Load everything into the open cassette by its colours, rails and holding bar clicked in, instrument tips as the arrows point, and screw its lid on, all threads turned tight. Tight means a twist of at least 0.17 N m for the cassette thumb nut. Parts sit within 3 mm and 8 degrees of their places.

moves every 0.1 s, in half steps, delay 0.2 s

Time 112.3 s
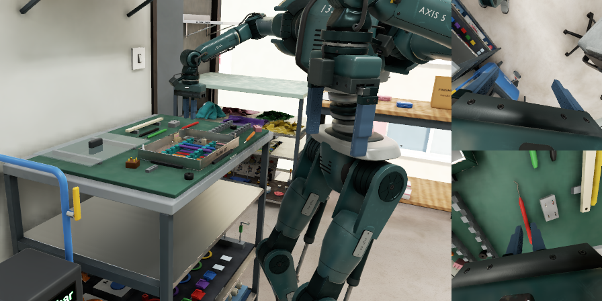C517 R468596638501600499410501544017e526509671 L541546405499600500535500406110e613511416

R500516500
R500506500
hold
R500500500500500500482
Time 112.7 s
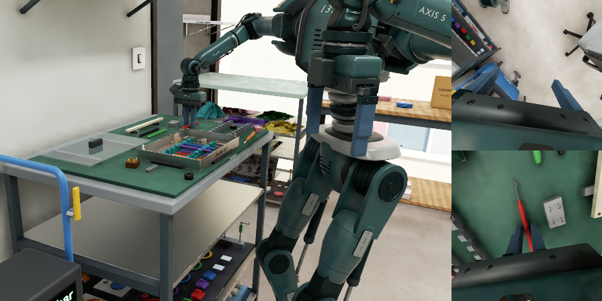C517 R468601638500600499410500544017e524509671 L541546405499600500535500406110e613511416

hold
hold
hold
hold
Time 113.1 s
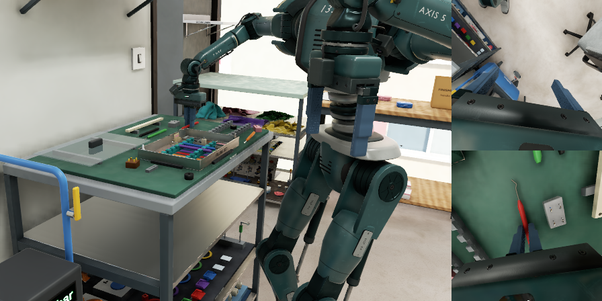C517 R468601638500600499410500544009e524509671 L541546405499600500535500406110e613511416

hold
R500482500
R500464500
R502442498500502500500
R501430487500506500500
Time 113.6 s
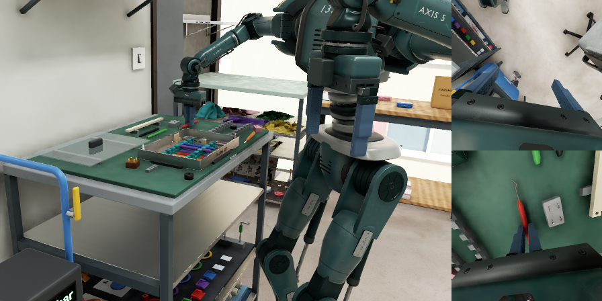C517 R468598638499600499410500544008e526509671 L541546405499600500535500406110e613511416

R504446462500520500500
R505472431500536500500
R507490402500550500500
R509498383500560500500
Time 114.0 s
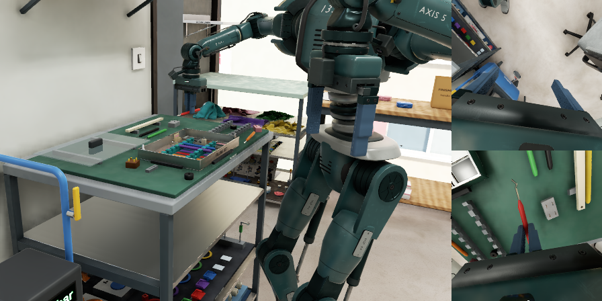C517 R469587630499600499418500557008e527508672 L541546405499600500535500406110e613511416

R510500373498566498500e417496459
R512500372498568498500e408492447
R512500372498568500500e405492435
R510500373498568500500e409494424
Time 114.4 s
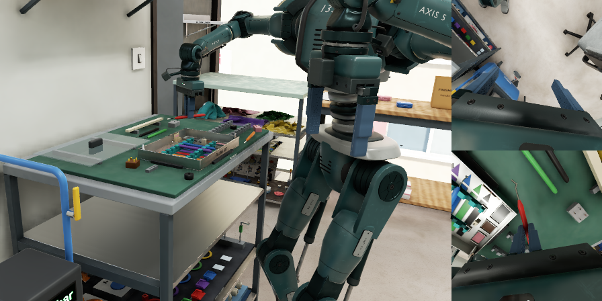C517 R470586604500600500452500588008e510507663 L541546405500600500535500406110e613510416

R512500372498568500500
R513500374500568500500
R513500376500566498500
R510502381498564498500e440506397
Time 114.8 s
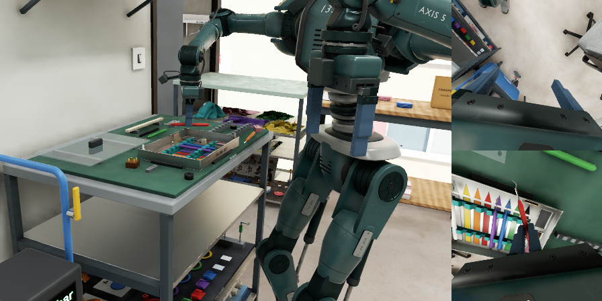C517 R472586577499600501500499600008e490507645 L541546405499600500535500406110e613511416

R509514402498552500500
R507528431498538500500
R504536464498520500500
R502536489500508500500
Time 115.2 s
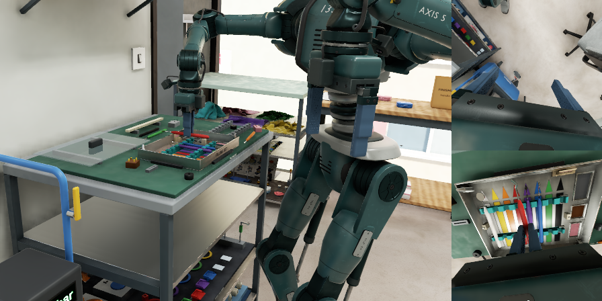C517 R474589556500600501538500593008e480510626 L541546405499600500535500406110e613511416

R500522500
R500508500
hold
hold
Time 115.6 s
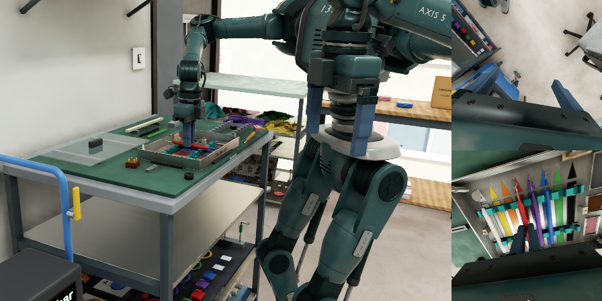C517 R474594554500600501541500591008e479513623 L541546405499600500535500406110e613511416

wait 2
R498508500
R498516500
R500520500
R500518500
hold
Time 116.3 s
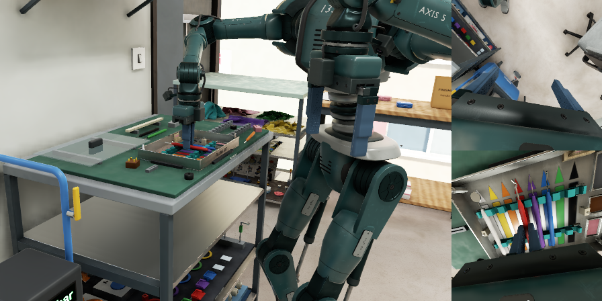C517 R474597554500600501541499591008e479514623 L541546405499600500535500406110e613511416

hold
R500500500
hold
R500500500500500500510
R500500500500500500506
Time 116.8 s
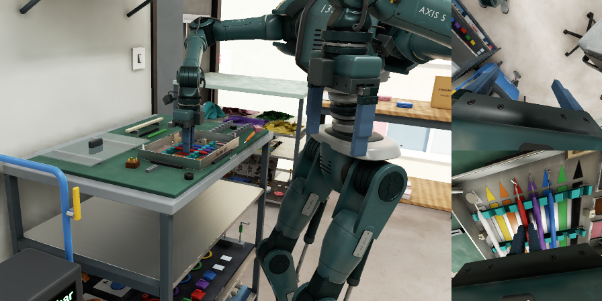C517 R474599554500600501541499591008e479515623 L541546405499600500535500406110e613511416

hold
hold
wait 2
R500482500
R500464500
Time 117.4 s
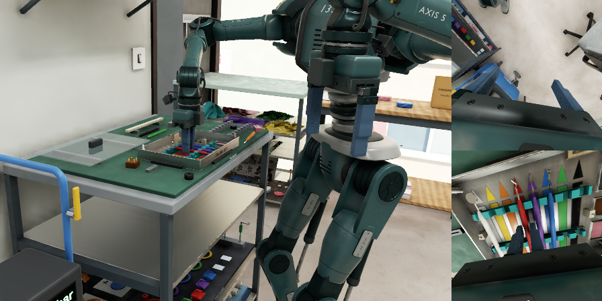C517 R474599554500600501541500591014e479515623 L541546405499600500535500406110e613511416

R497444505500494500500
R489438517500486500503
R472454541500464500500e514466544
R456480569500440500500
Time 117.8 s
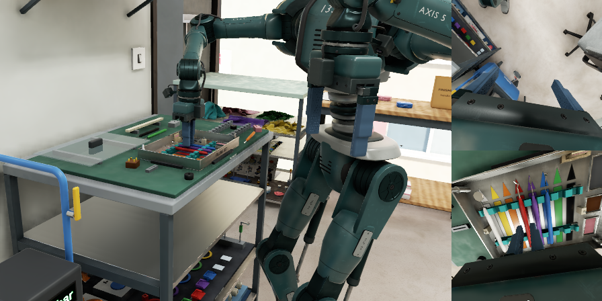C517 R473590555500600500538500593014e480510626 L541546405499600500535500406110e613511416

R444494588500422500500
R437498600500412500500
R435500603500408500500
R437502600502408500500
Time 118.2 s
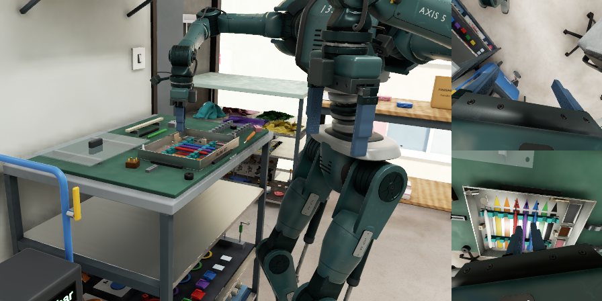C517 R464585571500600500492500600017e487507640 L541546405499600500535500406110e613511416

R437502600502410502500
R437500600500408500500
R445508590500418500500e520498524
R457522571500434500500
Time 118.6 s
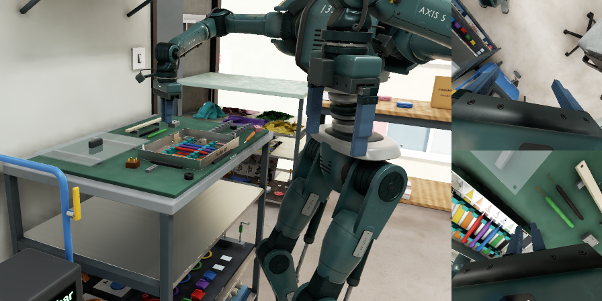C517 R450585593500600499432500573017e494507650 L541546405499600500535500406110e613511416

R471534543500458502500
R487538517500480502500
R497528503
R500514500
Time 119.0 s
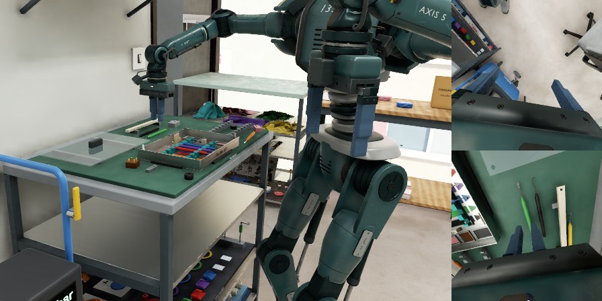C517 R442591606500600499408500539017e495509651 L541546405499600500535500406110e613510416

hold
hold
hold
R500518500
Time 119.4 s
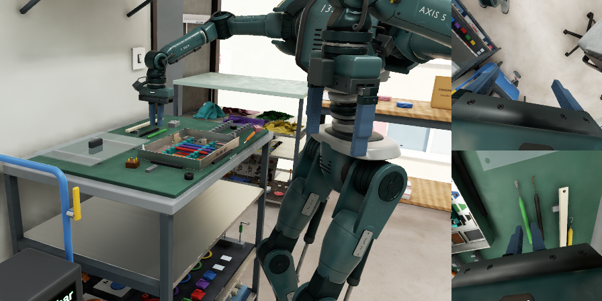C517 R442593606500600499408500539017e495509650 L541546405499600500535500406110e613510416

R500536502
R500540502502500498500
R500532500
R500518498
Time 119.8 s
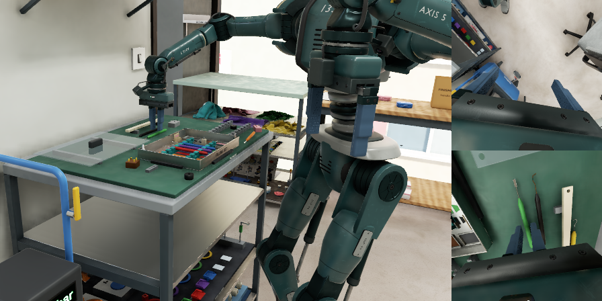C517 R442599606500600500408500539017e494511649 L541546405499600500535500406110e613510416

R502506500
hold
R500500500500500500482
hold
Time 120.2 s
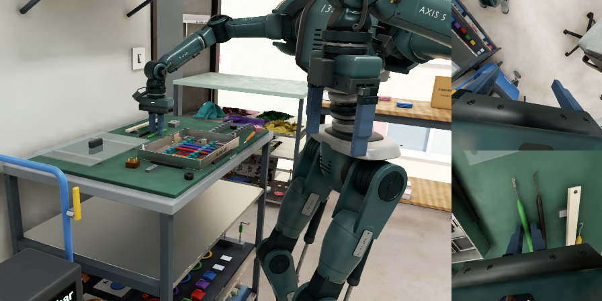C517 R442601606501600500408501539017e493512648 L541546405499600500535500406110e613510416

hold
hold
hold
hold
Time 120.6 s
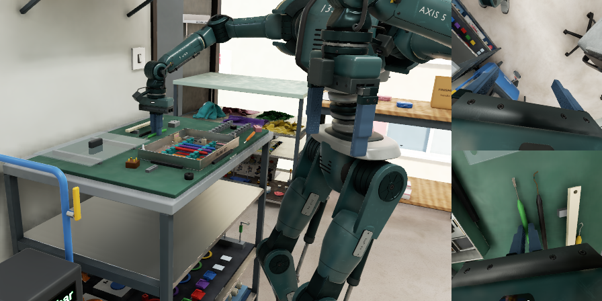C517 R442601606501600500408501539008e493512648 L541546405499600500535500406110e613510416

R500484500
R500464500
R502442498500502500500
R507430494500508498500
R524444480500528498500
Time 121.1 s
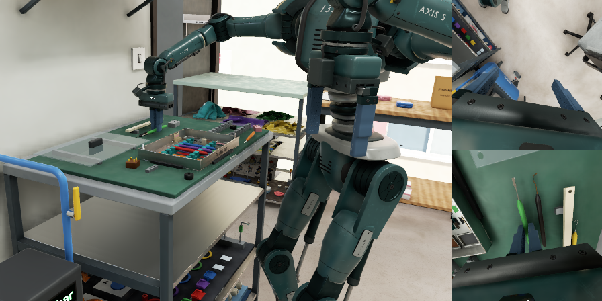C517 R442594606500600500408501539008e495510650 L541546405499600500535500406110e613510416

R545470463502550500500e504484509
R561488445502570502500e500488502
R574496436500586500500e497496497
R579500431500592500500e492500492
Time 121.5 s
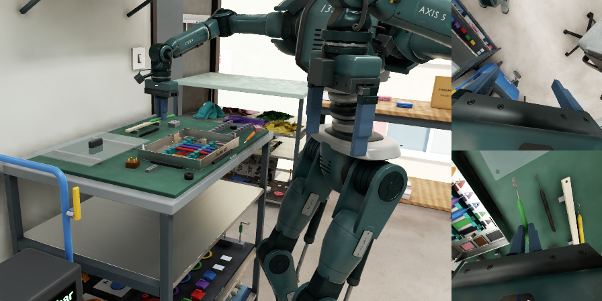C517 R453586597500600500432500573008e496507652 L541546405499600500535500406110e613511416

R581502431500594500500e486502485
R581502431500594500500e481502480
R581500433500594500500
R576504436500588500500
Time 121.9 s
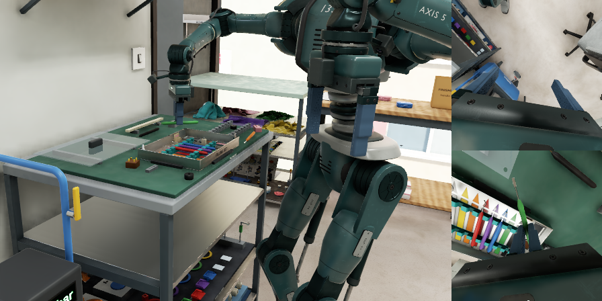C517 R468586583500600500486500599008e494507649 L541546405499600500535500406110e613511416

R560520448498572500500
R541532464498550500500
R520536481498526498500
R507532494
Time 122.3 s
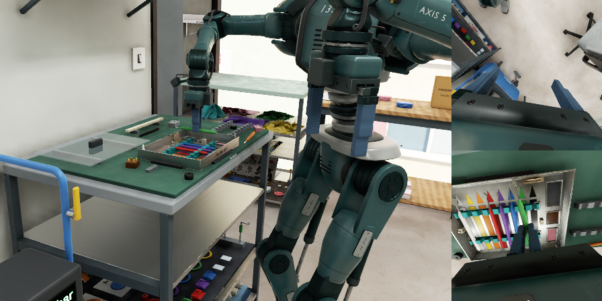C517 R481590572500600500537500593008e488510642 L541546405499600500535500406110e613511416

R500520500500502500500
hold
hold
hold
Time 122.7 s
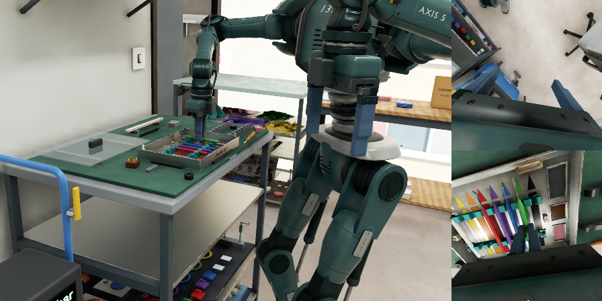C517 R481595571500600500541500591008e488512641 L541546405499600500535500406110e613511416

hold
R500508500
R500516500e496502493
R500520500e496504491
R500516498e496504493
R502510500
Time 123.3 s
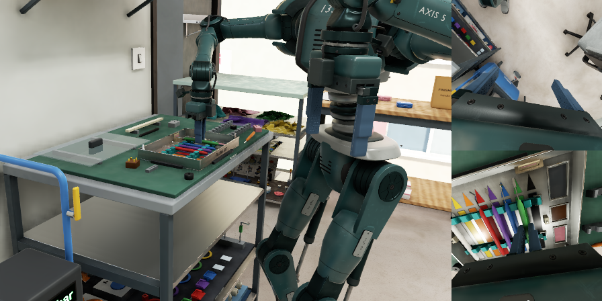C517 R481597571500600500541500591008e487513640 L541546405499600500535500406110e613511416

hold
hold
R500500500500500500510
R500500500500500500506
hold
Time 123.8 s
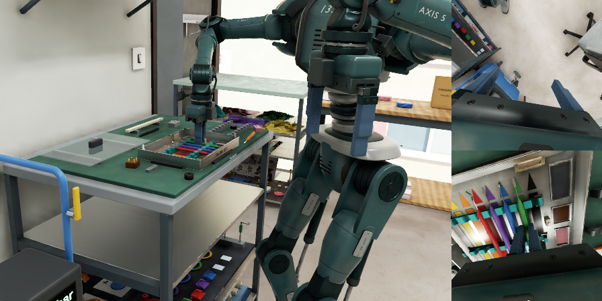C517 R481599571500600500541500591008e487513639 L541546405499600500535500406110e613511416

hold
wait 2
R500482500
R498464500
R495444505500496500500
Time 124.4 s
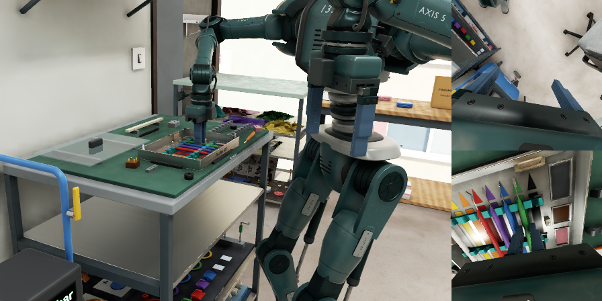C517 R482598571500600500541500591014e487513640 L541546405499600500535500406110e613511416

R486436511500486500503
R462454533500462500500
R438480553500440500500
R421496567500424500500
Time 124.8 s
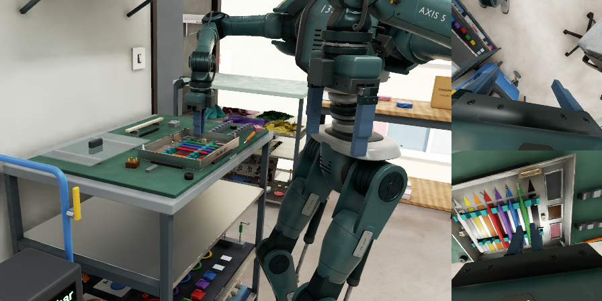C517 R479586573500600500533500594018e490508645 L541546405499600500535500406110e613511416

R414500573500416500500e521492528
R410500576500412500500e519490520
R410500576500410502500
R411500577500410502500
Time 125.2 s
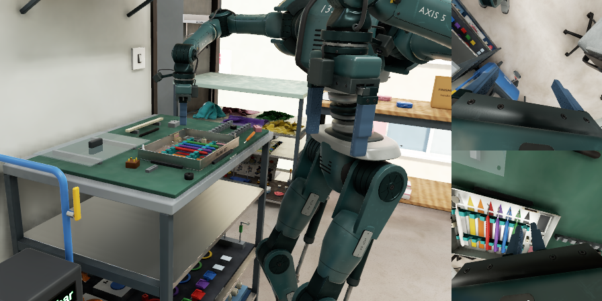C517 R462585588501600499478501597017e496506651 L541546405499600500535500406110e613510416

R409502578500408500500
R417508570500418500500
R434520554500434502500
R459532536500456502500
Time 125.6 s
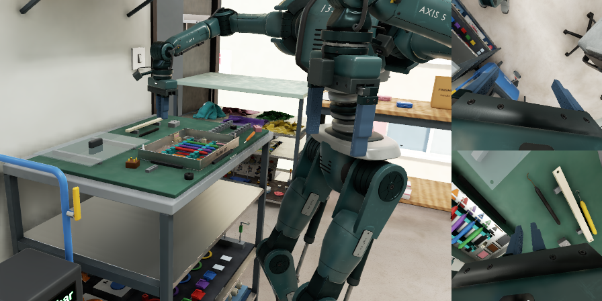C517 R443585605501600499423501563017e496507651 L541546405499600500535500406110e613510416

R481538517500478502500
R495530505
R498516500
R500504498
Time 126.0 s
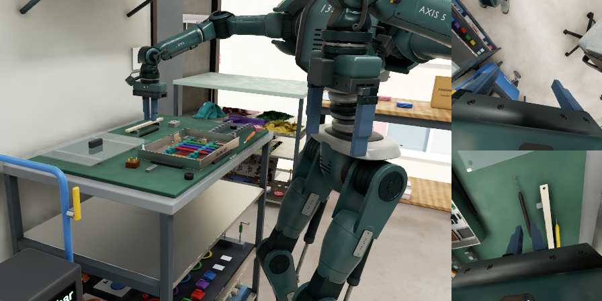C517 R436592612500600499409501541017e494510649 L541546405499600500535500406110e613510416

hold
hold
hold
R500518500502498500500
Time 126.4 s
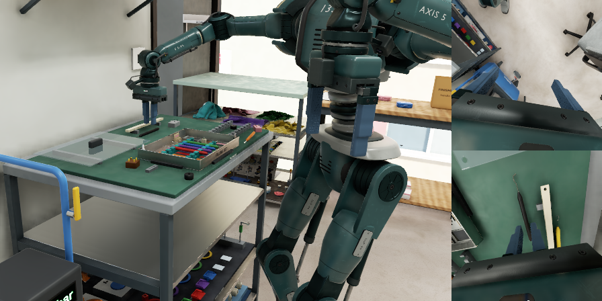C517 R436593611500600499409500541017e494510649 L541546405499600500535500406110e613510416

R500536500
R502540500
R500532500
R500518498
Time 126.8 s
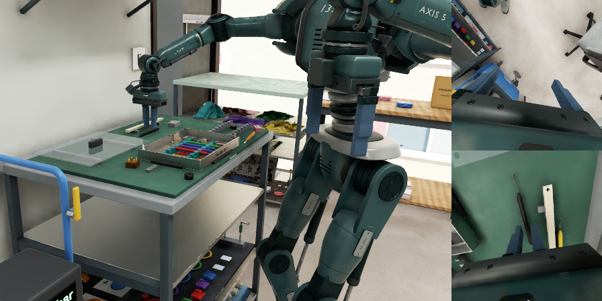C517 R435599612500600500408500540017e493512647 L541546405499600500535500406110e613510416

R500506500
hold
R500500500500500500482
R500500500
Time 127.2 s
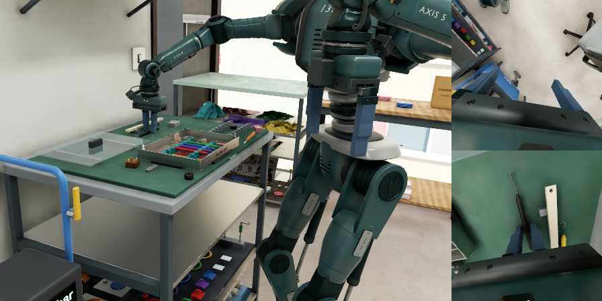C517 R436601611500600500408500540017e492513647 L541546405499600500535500406110e613510416

hold
hold
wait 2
R500482500e503486505
R500460500e504478509 Le498500500
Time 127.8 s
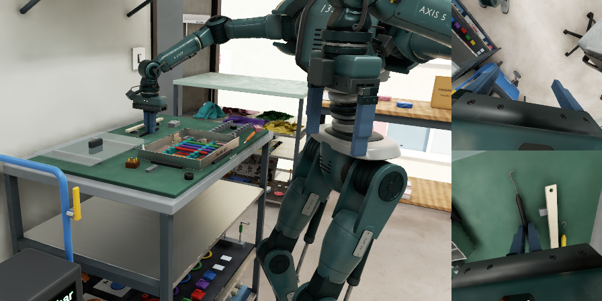C517 R436601611500600500408500540008e492513647 L541546405499600500535500406110e613510416

R502436498500502500500
R512428491500510500500
R537448475500532500500
R562474457500556500500
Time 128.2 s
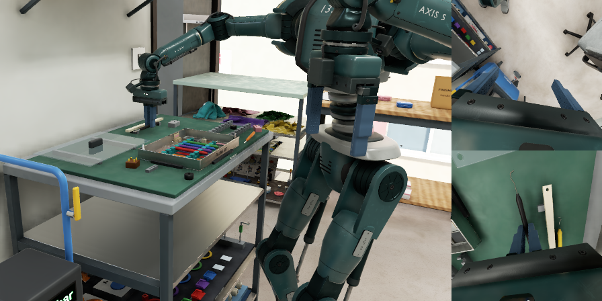C517 R436591611500600500409500541008e495508650 L541545405499600500535500406110e613510416

R583490442500576500500
R596498435500586500500
R600500432500588500500
R596500435500588498500e493498495
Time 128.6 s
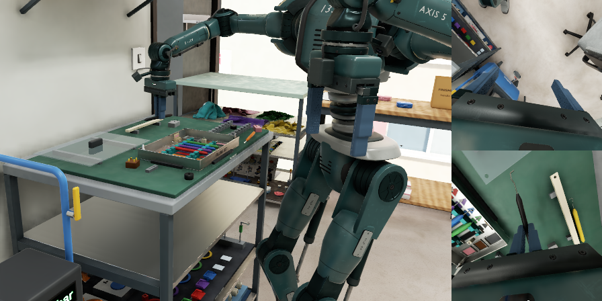C517 R451586601499600500436499576008e498507654 L541546405499600500535500406110e613510416

R596500435498588498500e489496488
R596500435498586500500
R591504439500582500500
R574518448500570498500
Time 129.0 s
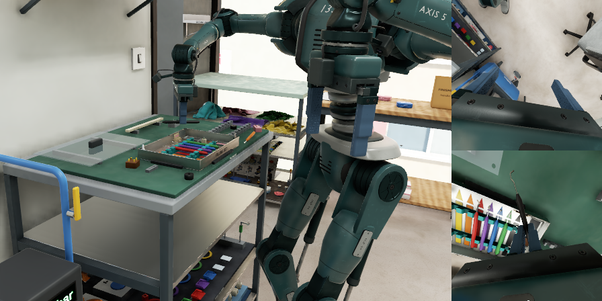C517 R471586586500600500494500600008e496507652 L541546405500600500535500406110e613510416

R555530463498552498500
R531538481498530498500
R511536493
R502522500
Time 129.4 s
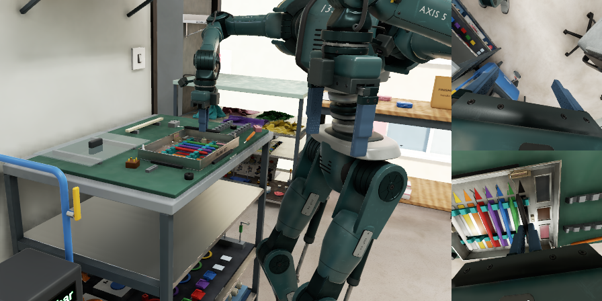C517 R486592576500600500540500592008e492511646 L541546405499600500535500406110e613510416

hold
hold
R500500500
hold
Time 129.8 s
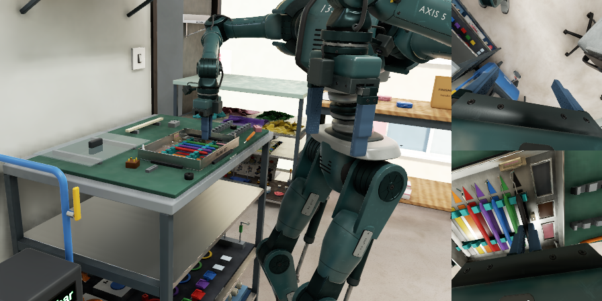C517 R486594576500600500540500591008e491512645 L541546405499600500535500406110e613510416

hold
R500508500
R500516500e494498491
R500518500e493500489
R498516498500502502500e496508491
R500510500
